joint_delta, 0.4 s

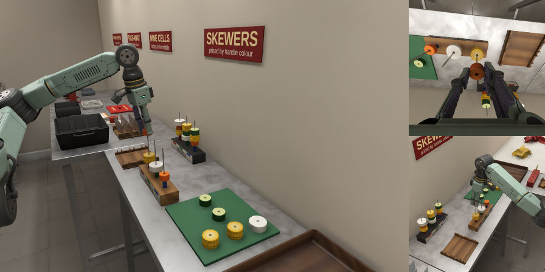R joints -85 102 66 98 77 102 160, 656 266 197, 18 1 -98, -3 100 0, 30. Torso joints 586. Camera 359 -573 489, 50 79 -35, 84 -54 0

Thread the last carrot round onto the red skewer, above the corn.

R489465532536530472493492
